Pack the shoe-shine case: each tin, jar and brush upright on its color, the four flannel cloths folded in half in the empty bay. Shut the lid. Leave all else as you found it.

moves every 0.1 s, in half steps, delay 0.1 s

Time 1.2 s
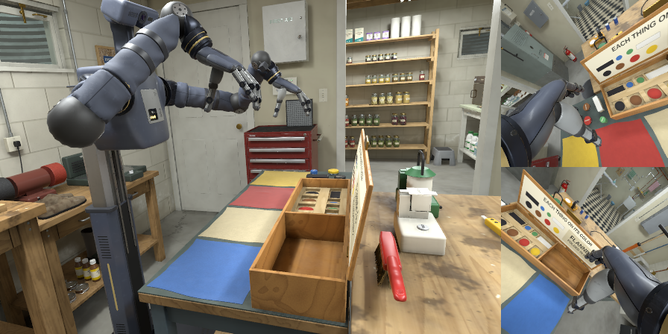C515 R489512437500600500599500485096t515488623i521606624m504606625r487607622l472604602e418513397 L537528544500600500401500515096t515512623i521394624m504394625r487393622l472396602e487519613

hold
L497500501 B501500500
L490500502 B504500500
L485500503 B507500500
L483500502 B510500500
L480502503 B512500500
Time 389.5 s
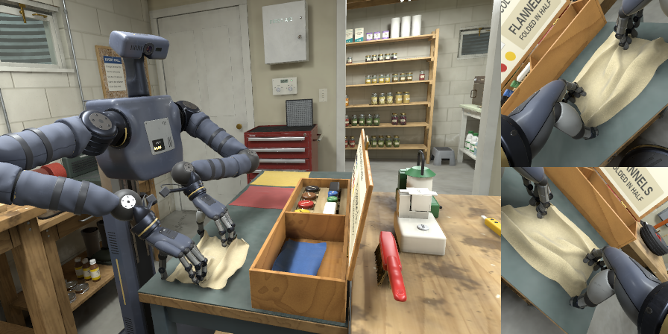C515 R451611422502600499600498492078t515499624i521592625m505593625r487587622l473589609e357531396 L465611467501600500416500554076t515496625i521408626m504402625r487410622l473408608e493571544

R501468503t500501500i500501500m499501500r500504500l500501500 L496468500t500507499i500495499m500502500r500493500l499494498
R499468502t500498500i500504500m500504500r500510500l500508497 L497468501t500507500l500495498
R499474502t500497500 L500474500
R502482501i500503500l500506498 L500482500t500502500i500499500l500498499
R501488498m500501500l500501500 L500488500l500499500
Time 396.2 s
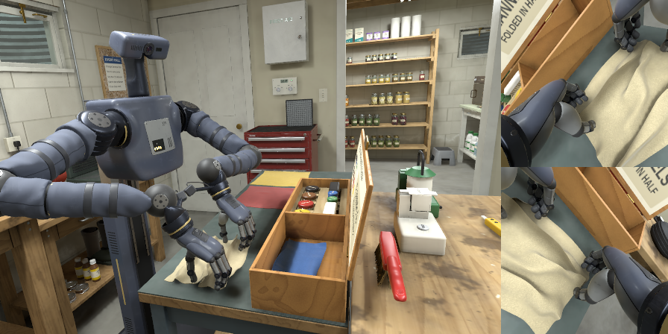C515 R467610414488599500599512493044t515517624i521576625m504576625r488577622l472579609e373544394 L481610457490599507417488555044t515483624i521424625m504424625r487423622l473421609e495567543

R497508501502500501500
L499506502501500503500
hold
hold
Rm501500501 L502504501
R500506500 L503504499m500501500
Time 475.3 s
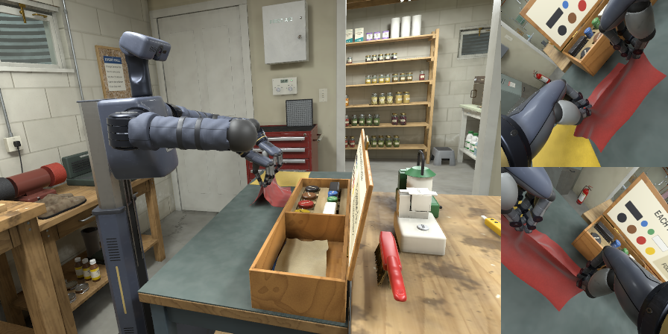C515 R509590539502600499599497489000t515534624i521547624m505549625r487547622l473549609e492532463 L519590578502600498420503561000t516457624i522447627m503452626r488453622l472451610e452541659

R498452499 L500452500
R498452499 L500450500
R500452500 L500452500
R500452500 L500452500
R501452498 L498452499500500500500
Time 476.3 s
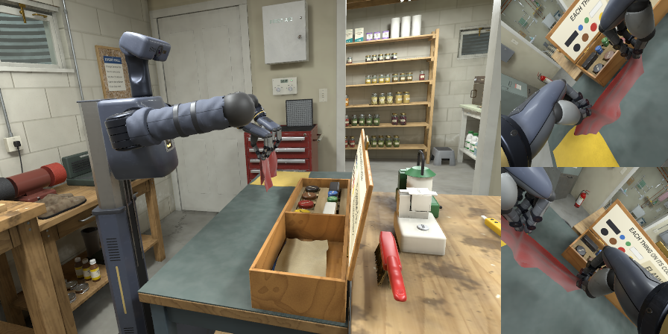C515 R509563539503600499599497489000t515534624i521547624m505549625r487547622l473549609e490513462 L519563578502600498420503561000t516457624i522447627m503452626r488453622l472451610e455533658

R502456483e489460483 L502456483
R505464473500496500500e483454468 L502462471501496498500
R508472464500492500500e482472457 L501472464501492498500
R509482457499492497500e483490450 L501482460501492498500
R511490454499494497500 L502488458499492497500
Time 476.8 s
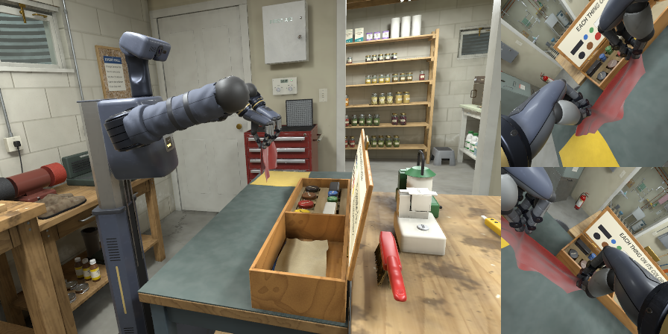C515 R510553533503600499600497493000t515534624i521547624m505550625r487547622l473549609e486506452 L519553571503600499418503557000t516457624i522447627m503452626r488453622l472451610e462530653

R512494452501494498500 L501494460499494497500
R511494454501492498500 L502496462501494498500
R511496454499492497500 L501496460501494498500e530486473
R509496453498494499500 L501496455499492497500e531486471
R510496451500494500500 L502496454499492497500e534492466
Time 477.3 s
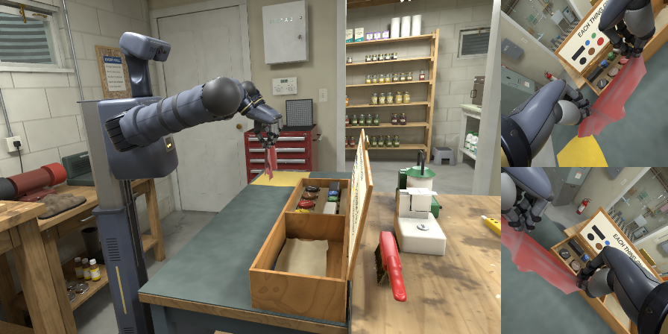C515 R514552520505600499600495499000t515534624i521547625m505550625r487547622l473549609e481507438 L520552560505600499415505552000t516457624i522446627m503452626r488453622l472451610e471527645

R512496452501492498500 L502496454499494497500
R511498454499492497500e475520450 L500498453501494498500
R511498454499494497500e474522455 L500498453501492498500
R512500452499494497500 L502498454499492497500
R512500452499492497500 L502500454499492497500
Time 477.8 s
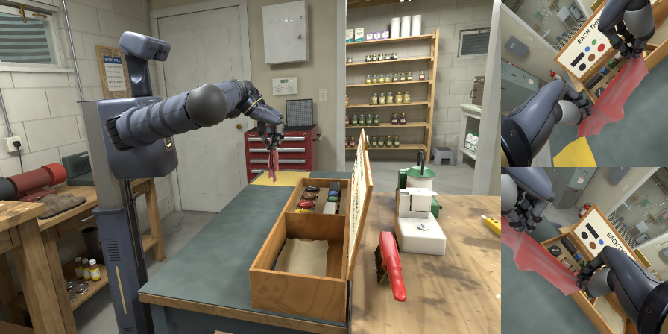C515 R516551508507600499600493505000t515534624i521547624m506550625r487547622l473549609e475511427 L520551548507600499412506547000t516457624i522446627m503452626r488453622l472451610e478526636

R511500454501492498500 L500500457499494497500
R509500453501494498500 L499498459501494498500
R509500453499494497500 L500498457501494498500
R512500452499492497500 L501500455499492497500
R512500452501492498500 L502502454499492497500
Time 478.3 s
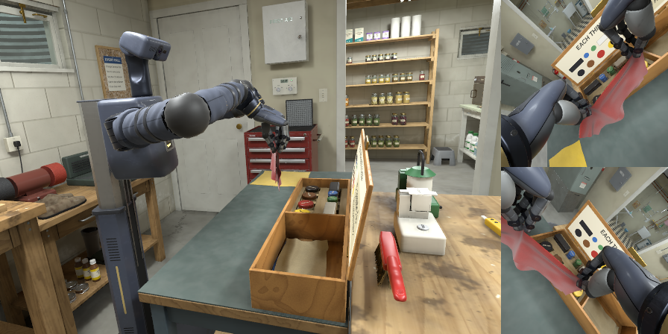C515 R520551494509600500599491513000t515534624i521547625m506550625r487547622l473549609e463515413 L521551534509600500409508540000t516457624i522446627m503452626r488453622l472451610e486524621

R512500452501494498500 L502500454501494498500
R512500452498494499500 L502498454501492498500
R511498454498492499500 L500500453499492497500
R511498454501492498500 L500500453499494497500
R511500454501492498500 L502500454499492497500
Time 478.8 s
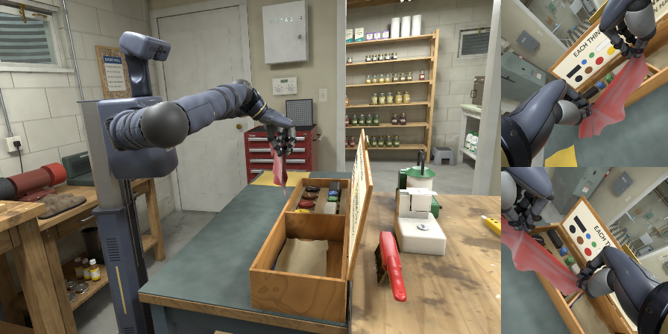C515 R523551481510599500597490520000t515534624i521547625m506550625r487547622l473549609e453519406 L522551521511599500406510533000t516457624i522446627m503452626r488453622l472451610e491523607

R512500452499492497500 L500500453500492496500e510490448
R511500454499494497500 L499500454501494498500e507486449
R511500454499494497500 L501500455501494498500
R511500454501492498500 L501500455499492497500
R511500458501494498500 L501498460499494497500
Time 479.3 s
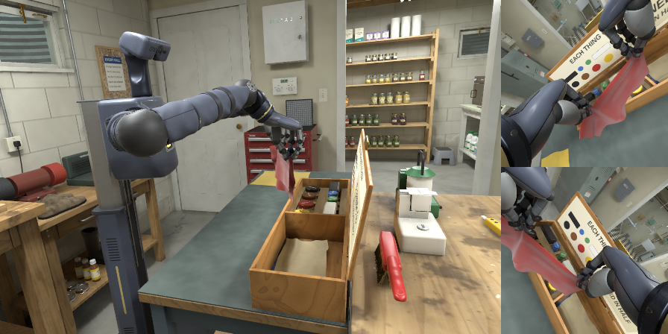C515 R527551468512599501596488527000t515534624i521547625m506550625r487547622l473549609e444521401 L522551508513599502404512527000t517457624i522446627m503452626r488453622l472451610e493521593

R509500466499496497500 L502500467499496497500
R506498476499496497500 L502500476499496497500
R503498486 L500500487
R501500494500498500500 L500500496500498500500
R501500498
